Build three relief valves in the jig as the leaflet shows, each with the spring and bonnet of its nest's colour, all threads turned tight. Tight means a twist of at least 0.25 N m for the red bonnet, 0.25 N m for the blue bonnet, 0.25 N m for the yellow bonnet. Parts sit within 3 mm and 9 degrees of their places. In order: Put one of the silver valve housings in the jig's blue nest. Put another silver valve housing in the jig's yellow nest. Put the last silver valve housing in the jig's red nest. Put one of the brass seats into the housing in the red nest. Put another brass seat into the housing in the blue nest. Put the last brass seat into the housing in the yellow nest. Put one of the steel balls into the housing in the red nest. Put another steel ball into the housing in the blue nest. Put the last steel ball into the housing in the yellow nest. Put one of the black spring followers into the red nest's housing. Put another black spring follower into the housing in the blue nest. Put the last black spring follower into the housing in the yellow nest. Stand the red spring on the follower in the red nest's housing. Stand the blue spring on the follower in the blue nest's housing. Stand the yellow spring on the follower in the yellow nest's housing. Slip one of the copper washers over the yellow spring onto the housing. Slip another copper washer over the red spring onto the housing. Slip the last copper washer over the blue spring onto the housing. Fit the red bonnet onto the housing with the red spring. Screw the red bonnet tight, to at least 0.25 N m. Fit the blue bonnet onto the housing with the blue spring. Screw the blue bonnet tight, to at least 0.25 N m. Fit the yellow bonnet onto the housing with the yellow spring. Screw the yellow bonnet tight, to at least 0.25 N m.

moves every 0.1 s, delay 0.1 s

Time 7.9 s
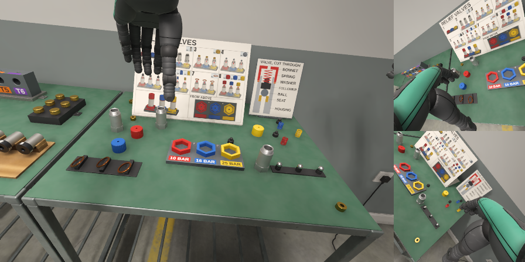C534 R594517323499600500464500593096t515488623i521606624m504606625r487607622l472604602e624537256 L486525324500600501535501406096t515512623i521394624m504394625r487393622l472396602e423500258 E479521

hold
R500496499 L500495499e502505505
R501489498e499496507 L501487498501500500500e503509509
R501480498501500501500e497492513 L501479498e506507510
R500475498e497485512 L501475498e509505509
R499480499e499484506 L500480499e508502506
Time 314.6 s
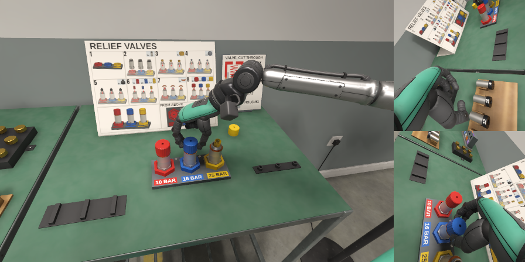C539 R500584341499600498407500538029t515525624i525570625m506570625r490541557l479541552e598530300 L372569300500600501439501421013t517473607i517433608m506457574r490459566l478460559e375529202 E478531

R500500499500544499500
R500500499500547499500r500501499l500500499
R500500500500551499500
R499500500500553499500
R499500500499554499500
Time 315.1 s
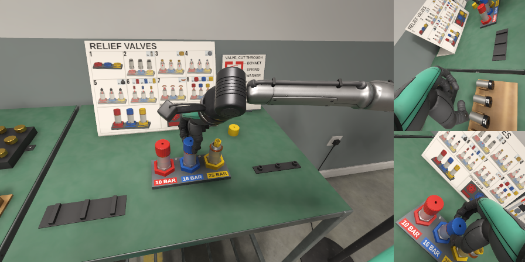C539 R500584341498600498470501595029t515525624i524570625m506569625r490543556l478542551e594528303 L372569300500600501439501421013t517473607i517433608m506457574r490459566l478460559e375529202 E478531

R499500500499554499500e452490524
R499500499499550498500
R500499499500532498500
hold
hold
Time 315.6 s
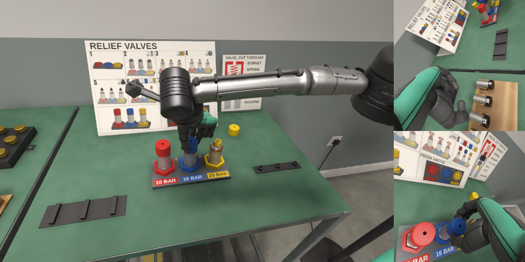C539 R500584341498600500545501589029t515525624i524570625m506569625r490543556l478542551e574525313 L372569300500600501439501421013t517473607i517433608m506457574r490459566l478460559e375529202 E478531

hold
Rt504521494
hold
hold
hold
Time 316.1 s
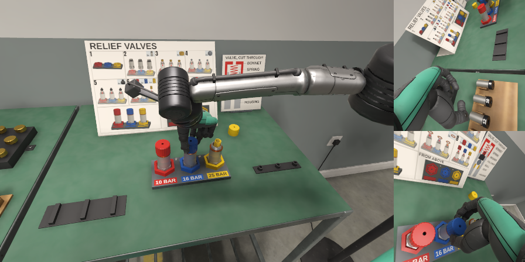C539 R499584341498600499545502589029t516525624i524570625m506569625r490543556l478542551e573525314 L372569300500600501439501421013t517473607i517433608m506457574r490459566l478460559e375529202 E478531

R499499500
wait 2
R500499499
Rt502511498i499495499m500495499
R500498500t499500500i500499500m500499500
Rt500499500i500501500m500501500
Rt500499500i500502500m500502500
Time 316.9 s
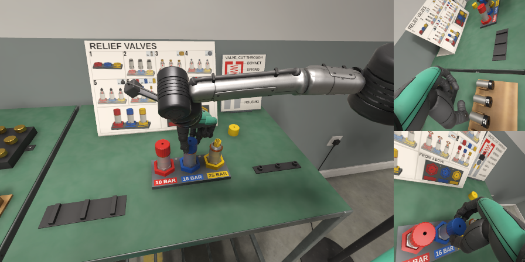C539 R499584341498600499545502589031t516524624i524570625m506569625r490543556l478542551e573525314 L372569300500600501439501421013t517473607i517433608m506457574r490459566l478460559e375529202 E478531

R500499499500489500500t500499500i500502500m500502500e510495496
R500499500500468501500t500498500i500503500m500503500
R501500500500452501500t500497500i500502500m500503500
R502500499500447500500
R502500500500447500500r500498503l500499501e542509476
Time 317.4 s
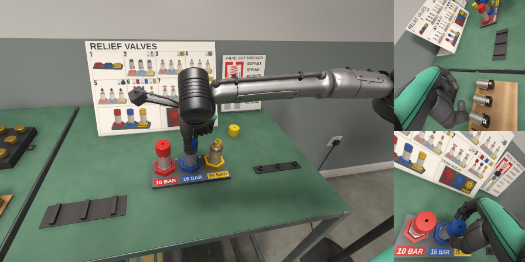C539 R499583341498600498506502600038t515521624i524574625m506573626r490543556l478542551e583526310 L372569300500600501439501421013t517473607i517433608m506457574r490459566l478460559e375530202 E478531

R501500500500448501500r500498506l501498505
R500500500501450502500i499500500r500499504l500499504
R500500501501453502500r500500502l501498504
R500500501500455501500r500500502l501498503e505502496
R500500501500456501500l501499503
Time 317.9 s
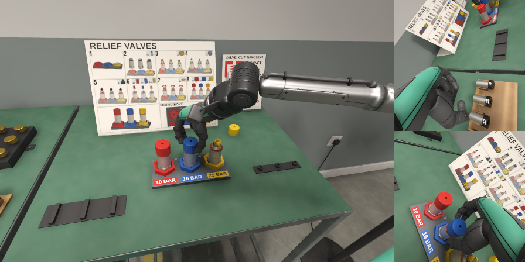C539 R499583341499600498422501563040t515519625i524574625m506575626r490541561l478540555e599530300 L372569300500600501439501421013t517473607i517433608m506457574r490459566l478460559e375529202 E478531

R500499501500456501500r500500502
R500500501499454501500r500500502
R500500501500450501500r500500502l500500501
R499500500500447501500r500500502l500500501e467503522
R499500500500446501500
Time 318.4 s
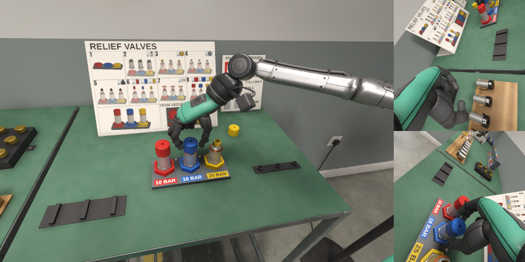C539 R500583342500600498402500482040t515519625i523574625m506575626r490541564l479538558e592533305 L372569300500600501439501421013t517473607i517433608m506457574r490459566l478460559e375530202 E478531

R499499500501447501500
R499500500501447501500e454501519
R500500500501447500500
R500500499501447499500
R500500499500461499500e465497507
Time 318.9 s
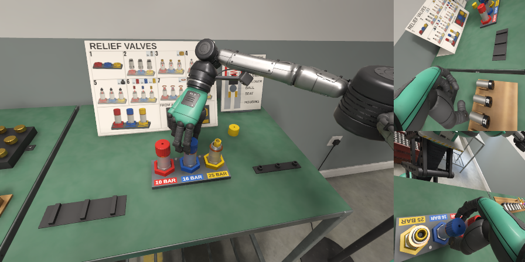C539 R499583342498600499462499408040t515519625i523574625m506575626r490541565l479539559e569534315 L372569300500600501439501421013t517473607i517433608m506457574r490459566l478460559e375529202 E478531

R500500500500482499500
hold
hold
hold
hold
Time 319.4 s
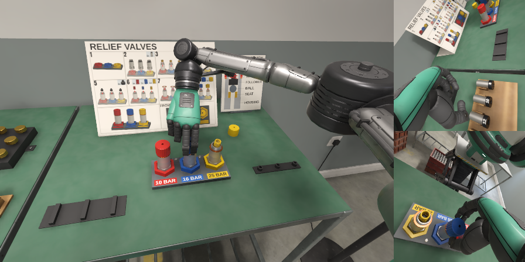C539 R499584342499600499497499400040t515519625i523574625m506575626r490541565l479539559e560533317 L372569300500600501439501421013t517473607i517433608m506457574r490459566l478460559e375530202 E478531

Rt500504500i500497500m500496500
R500500500t500505500i500495500m500494500
Rt500505500i500495500m500494500
Rt499505500i500501500m500494500
Rt500505499i500497500m500497499
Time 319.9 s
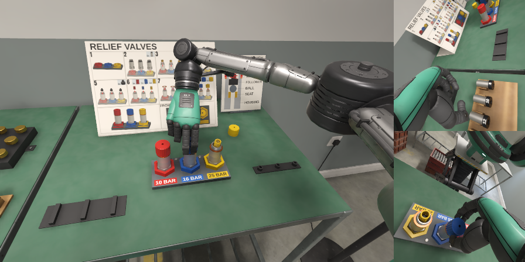C539 R499584342499600499496499400033t516523625i524572626m506570626r490541565l479539559e560533317 L372569300500600501439501421013t517473607i517433608m506457574r490459566l478460559e375529202 E478531

R501501500500503500500t501516496i499492498m500493497r500500498l500501498
R501501500500520500500t502520494i499488497m500490495r500500497l501500497
R501501500500538500500m500490496l501501497
R501500500500547499500t503521493i499489497m500489496r500500497l501501497e540500490
R502500500500549500500t503524492i498488497m500488496r500500497
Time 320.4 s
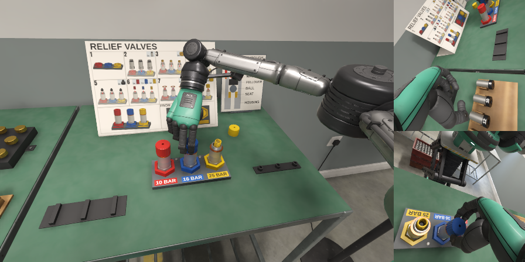C539 R499584342500600499468499405030t515525624i524570625m506569625r490541563l479539556e567534316 L372569300500600501439501421013t517473607i517433608m506457574r490459566l478460559e375530202 E478531

R501501500500549500500t504527491i498487497m499487495l500500498
R501501499499549500500r500500497l500500498e542496480
R501501499499549500500l500500498
R501501499500548500500r500501497l500501498
R501501499500547500500
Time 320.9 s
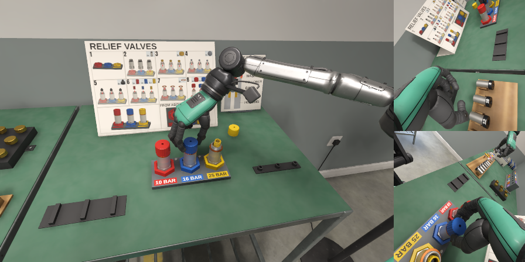C539 R499584342500600498405500468029t514525624i524570625m505568625r490541559l479540553e589532307 L372569300500600501439501421013t517473607i517433608m506457574r490459566l478460559e375530202 E478531

R501501499500547500500
R501501498500546499500t505526491i498486496r499501499l500501499
R500501498500545499500e506492494
R500501499500545499500
R500501498500546500500
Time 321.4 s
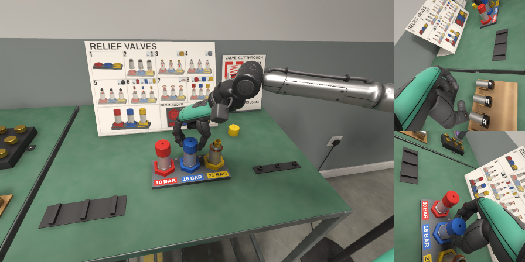C539 R500584341499600498414501551029t515525624i523570625m505568625r490542556l478541551e599530299 L372569300500600501439501421013t517473607i517433608m506457574r490459566l478460559e375529202 E478531

R500501498501547499500
R499501499500548499500e473491519
R499500499500536499500
R500500499501517499500
Rt509526491i498487497r500501499
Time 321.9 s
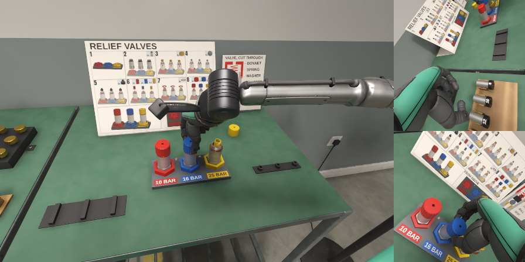C539 R499584341498600498476501597029t511525624i524570625m505569625r490542556l478542551e591526305 L372569300500600501439501421013t517473607i517433608m506457574r490459566l478460559e375529202 E478531

hold
hold
R500501500499506500500t511534487i497483495m500482493
R500501500499513500500t512536485i497481494
R500501500500517500500m500481492
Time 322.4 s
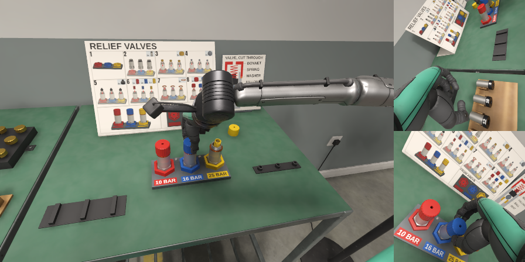C539 R499584341498600499483501598028t511526623i524570625m506569625r490543556l478542551e589526306 L372569300500600501439501421013t517473607i517433608m506457574r490459566l478460559e375529202 E478531

R500502499500518499500e482495509
R500502499500519499500
R500501499499519500500t515537484
R500501499499514500500
R500501499500507500500
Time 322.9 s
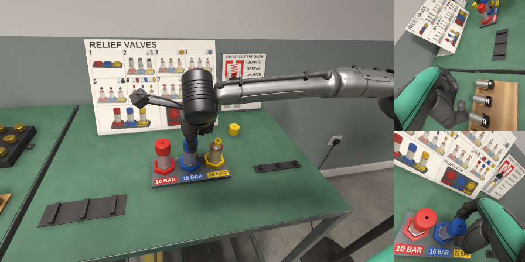C539 R500583341498600499514501599028t509526623i524569625m508570625r490543556l478542551e581524310 L372568300500600501439501421013t517473607i517433608m506457574r490459566l478460559e375529202 E478531

Rt519537484m497479492
hold
R499501500t517535486m499482493
Rt509517495i498491498m501492497
R499500500t499500500i500499500m501501500
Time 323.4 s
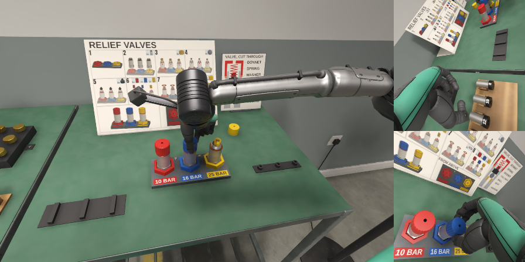C539 R500584341498600499519501598027t510526623i524570625m505567625r490543556l478542551e580524311 L372568300500600501439501421013t517473607i517433608m506457574r490459566l478460559e375529202 E478531

Rt499499500i500501500m501502500
Rt500499500i500501500m501503500
Rt501499500i500502500m501503500
Rt501497500i500503500m500503500
Rt504491500i499507500m500507500r500499502l500499501
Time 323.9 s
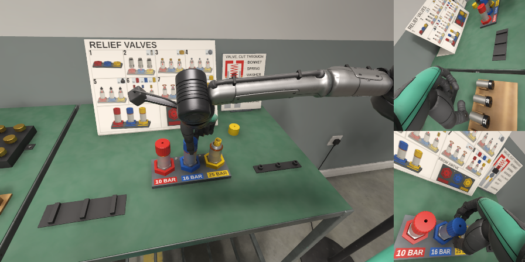C539 R500584341498600499520501598033t508524623i525572625m507572625r490543556l478542551e580524311 L372568300500600501439501421013t517473607i517433608m506457574r490459566l478460559e375529202 E478531

Rt505492501i499505500m500507500r500498506l501498506
Rt505496501i499502500m500503500r500499505l500499504
Ri500499500m500499500r500499503l500499503
Rr500498503l501499503
Rt501501500i500499500r500498503
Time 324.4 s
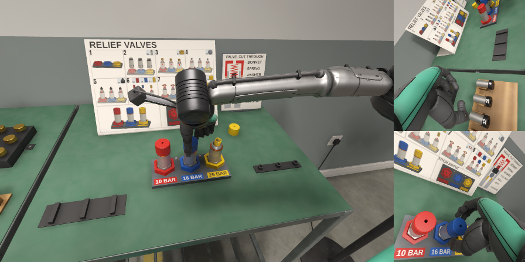C539 R499584341498600499520501598046t514516624i524577625m507577625r490541561l478540555e580524311 L372568300500600501439501421013t517473607i517433608m506457574r490459566l478460559e375529202 E478531

Rr500499503
R501500500l500500502
hold
Rr500501501
Rr500501501
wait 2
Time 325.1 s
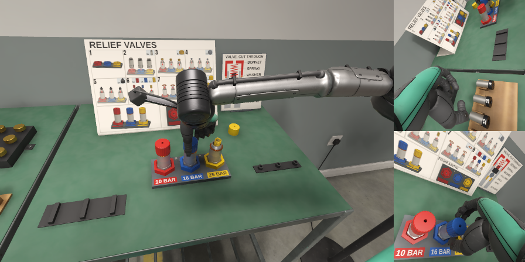C539 R500584341498600499520501598044t515517624i524576625m507577625r490540566l479539559e580524311 L372568300500600501439501421013t517473607i517433608m506457574r490459566l478460559e375529202 E478531

R500498500t500507499i499497500m500497500
R500497500500497500500t500502500i500498500m500498500
R499498500500485500500t501508499i500496500m500496499r500500499l500500499
R499499499500472500500t500498500i500501500m500500501r500500501l501500500e524501488
R499500499500466500500i500501500r500500501
R500500500501468500500t499496501m500502501l500500501
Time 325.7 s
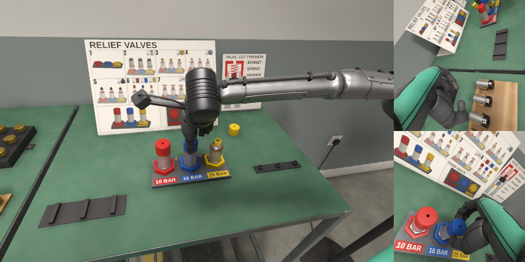C539 R499584341499600498498502600036t516522624i524573625m507573625r490540565l479539559e585525308 L372569300500600501439501421013t517473607i517433608m506457574r490459566l478460559e375529202 E478531

R500501500501481500500
hold
hold
R500500500500500501500
hold
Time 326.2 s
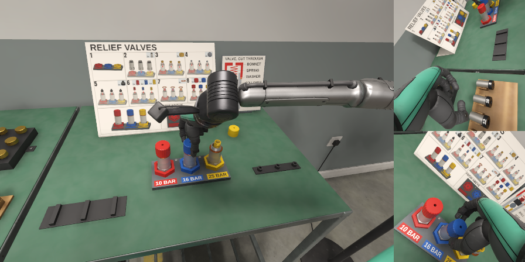C539 R499584341499600499469500595042t515518625i524575625m507575626r490540566l478539560e591527305 L372570300500600501439501421013t517473607i517433608m506457574r490459566l478460559e375530202 E478531

hold
R501500499t500505499i500497500m500496499
Rt500507499i500496500m500494499
Rt500506500i500496500
Ri500496500m500501500
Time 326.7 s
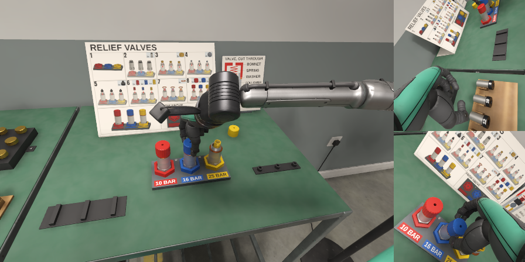C539 R499584341498600499469500595035t515522624i524572625m507572625r490540566l478539560e592527305 L372569300500600501439501421013t517473607i517433608m506457574r490459566l478460559e375530202 E478531

Rt500498500i500496500
Rt501507499i500497500m499496499r500500499l501500499
Rt502521494i499491498m499488497r500500497l501500498
Rt502524493i499490497m499488496l501500497
Rt502524492i498488496m500488496r500500497
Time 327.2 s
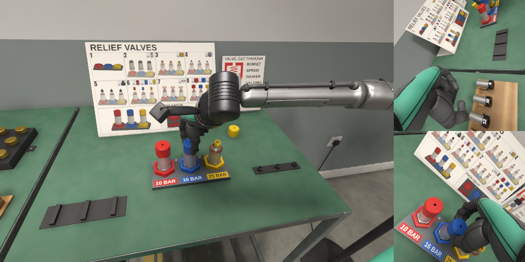C539 R499584341498600499469500595030t515525624i524570625m506571625r490540565l479539558e592527305 L372569300500600501439501421013t517473607i517433608m506457574r490459566l478460559e375530202 E478531

R500500500500501500500t502526491i498487496m500487495r500500497l501500497
R500501500500506500500r500500497
R500501500500511500500t503527491i498486496m500486495r500500497l500500498
R500501500499513500500r500500497l500500498
R500501500499514500500t505531488i498485495m500484494l500500498
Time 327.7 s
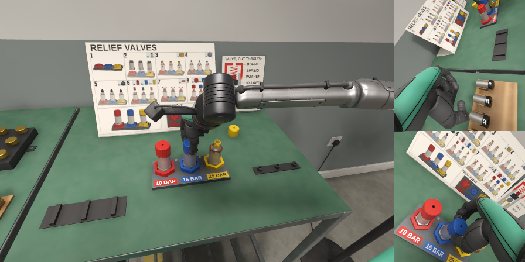C539 R499585341498600499479500598029t513526624i524569625m506571625r490540560l479539555e590527306 L372569300500600501439501421013t517473607i517433608m506457574r490459566l478460559e375530202 E478531

R501502500500515499500t508535486i497483495m499482493r500501498l500501498e488494507
R501502499500514499500t510535485m499481493r500501498
R501501500499514500500l500501499
R502502500499514500500t513535486r500501499l500501499
R502502500500509499500
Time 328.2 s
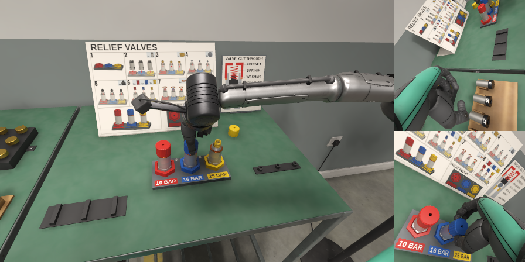C539 R499585341498600499504501600027t507527623i525568625m507572625r490541557l479540552e584525309 L372569300500600501439501421013t517473607i517433608m506457574r490459566l478460559e375530202 E478531

R503501499500504499500t517535485m499480492r499501499l500501499
hold
R503502500499502500500t519535485i496484495r500501499
hold
Rt516527491i497487497m499484495
R503501500t505510498i499496499m499494499
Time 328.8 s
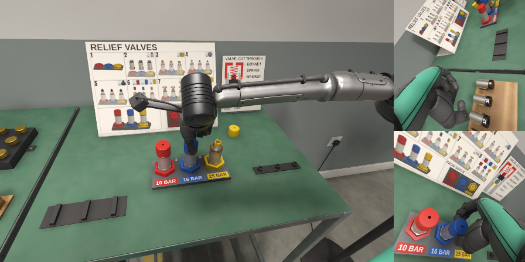C539 R498585341498600499509501600027t507527623i525567625m507572625r490542556l478541551e582525310 L372569300500600501439501421013t517473607i517433608m506457574r490459566l478460559e375530202 E478531

Rt499500500i500501500m500501500r499499500
Rt499499500
R502500499t500499500i499501500m500502500
Rt500498500i499501500m500502500
Rt502493500i499505500m500505500r500500502l500499501
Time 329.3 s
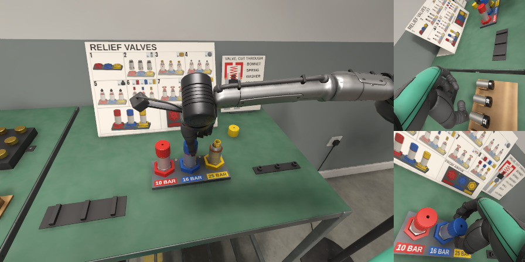C539 R499585341498600499510501599032t506525623i526570625m507573625r490541556l478541551e582525310 L372569300500600501439501421013t517473607i517433608m506457574r490459566l478460559e375530202 E478531

Rt505492501i499508500m500505500r500499504
R500500500t507494501i499507500m500502500r500501505l501498505
Rt506498501i499502500m499499500r500500506l501499504
Ri499498500
R500498500500499500500t502497500i500501500m500502500r500499503l500500502
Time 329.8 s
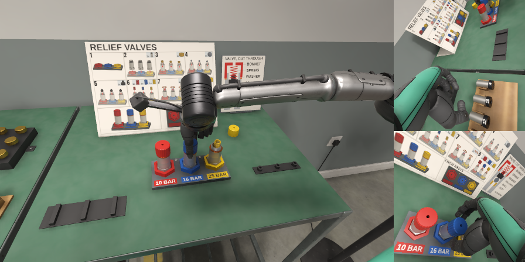C539 R499585341498600499510502599046t513517624i524579625m507578625r490541562l478539555e582525310 L372569300500600501439501421013t517473607i517433608m506457574r490459566l478460559e375530202 E478531

R501490501500492500500t501495500i500504500m500504500r500500502
R503480502501486500500i500504500r500500502l500500502
R507476506501483500500
R511476512500482500500l501500502
R518482519500483500500
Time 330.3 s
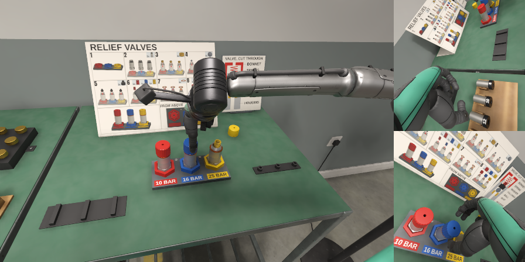C539 R500578342499600499493501600053t514513624i524581625m506581625r490541566l478539558e588524307 L372569300500600501439501421013t517473607i517433608m506457574r490459566l478460559e375530202 E478531

R523490525500483500500
R525500528500482500500
R526506529500482500500
R525511528501483500500
R524513527501483500500
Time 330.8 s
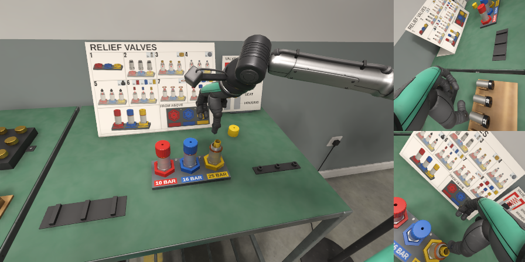C539 R512574355499600499460501592054t514512624i524581625m506581625r490540566l479539559e600528298 L372569300500600501439501421013t517473607i517433608m506457574r490459566l478460559e375530202 E478531

R524516526500482500500
R524517525500482500500
R524518525501482500500e502503499
R523518525501482500500
R521518524501482500500
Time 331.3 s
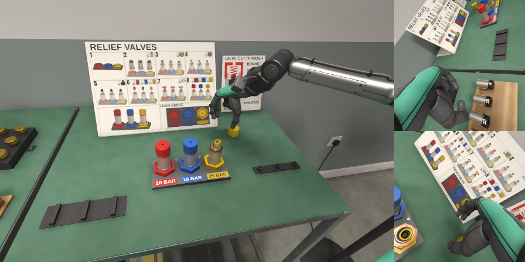C539 R526583369499600499433500574054t514512624i524581625m506581625r490540566l479539559e604531295 L372569300500600501439501421013t517473607i517433608m506457574r490459566l478460559e375529202 E478531

R519518521501482500500
R517517518500482500500
R515515516500482500500
R512513514501482500500
R510510511501483500500
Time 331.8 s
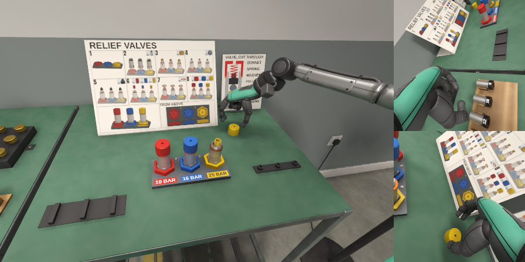C539 R536592381499600499412500548054t514512624i524581625m506581625r490540566l479539559e599534300 L372568300500600501439501421013t517473607i517433608m506457574r490459566l478460559e375529202 E478531

R505505506501490500500
hold
hold
R501499499500500500500
R501500500
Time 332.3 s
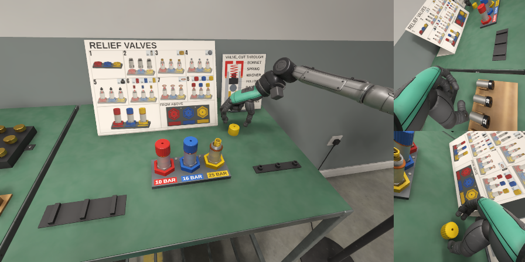C539 R539594384499600500406499534054t514512624i524581625m506581625r490540566l479539559e595536303 L372568300500600501439501421013t517473607i517433608m506457574r490459566l478460559e375529202 E478531

hold
hold
R500503499
R500507498
R501514499
